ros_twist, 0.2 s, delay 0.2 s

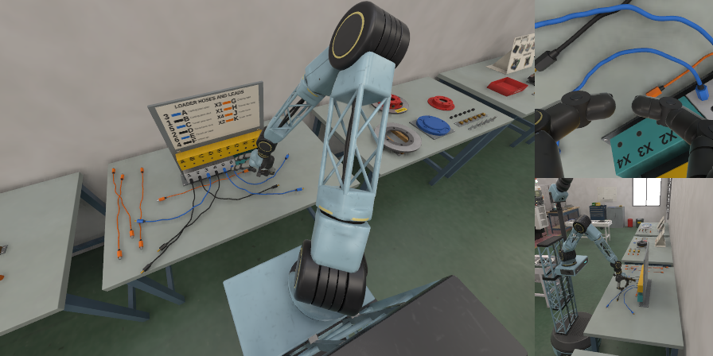R 654 -62 104, 25 10 -96, 55 80 23, 15, tips 0 -21 157, 30 125 157, 0 18 160, -30 125 157. Base. Camera 9 173 914, 57 -25 -78, -41 -91 0

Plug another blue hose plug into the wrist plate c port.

twist: {linear: {x: -0.102, y: -0.141, z: -0.007}, angular: {x: -0.02, y: 0.20, z: -1.11}}
gripper: {position: 0.015}
thumb: {thumb_x: 0.000, thumb_y: 0.000, thumb_z: 0.000}
index: {index_x: 0.000, index_y: 0.000, index_z: 0.000}
middle: {middle_x: 0.000, middle_y: 0.000, middle_z: 0.000}
ring: {ring_x: 0.000, ring_y: 0.000, ring_z: 0.000}
cmd_vel: {linear: {x: 0.000, y: 0.000}, angular: {z: 0.00}}
